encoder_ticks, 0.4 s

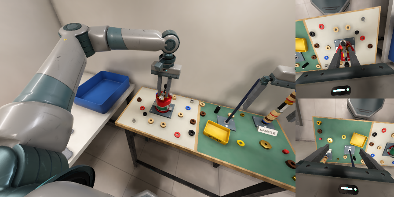R joints 101 44 -82 103 -79 103 -119, 585 -247 993, 0 0 -100, 0 100 0, 128. L joints 105 36 -98 105 102 -88 -107, 583 168 930, 0 0 -100, -8 100 0, 30. Torso joints 588. Base. Camera 131 36 1320, 66 33 -68, 44 -90 0
3199,2553,1110,3221,1154,3219,689,128,3246,2463,936,3248,3207,1046,827,30,588,0,0,2048

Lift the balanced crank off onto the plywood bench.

3199,2553,1110,3221,1154,3219,689,128,3252,2462,940,3243,3215,1038,824,0,588,0,0,2048
